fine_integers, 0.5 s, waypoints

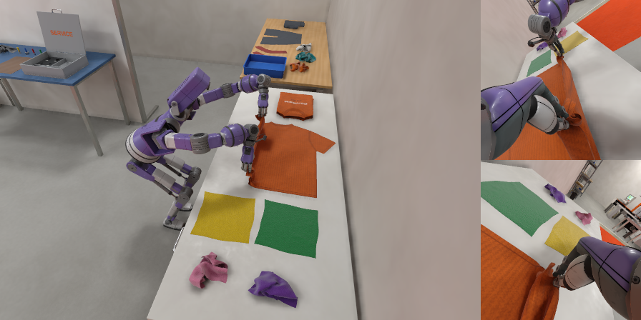R 617 -239 884, 0 0 -100, 0 -100 0, 0, tips 15 40 125, 22 52 126, 2 48 125, -12 47 122. L 616 202 973, 0 0 -100, -18 98 0, 0, tips 15 -36 125, 21 -50 126, 4 -51 125, -12 -47 122. Base. Camera 767 -1380 1956, -13 74 -66, 98 19 2
61676,-23910,88444,31398,-30,16,0,1530,4013,12535,2217,5207,12622,194,4850,12481,-1245,4662,12195,61596,20196,97299,2826,-31272,4,0,1483,-3578,12515,2105,-4993,12551,420,-5080,12522,-1246,-4750,12207,0,0,0

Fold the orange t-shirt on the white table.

61577,-23930,88453,31413,-42,-95,0,1963,8002,10386,1805,2696,11370,483,3917,11908,-1245,4754,12198,61613,20150,97325,2953,-31315,4,0,1989,-7459,10526,1850,-2734,11467,488,-4062,11967,-1243,-4768,12198,-17,20,-8
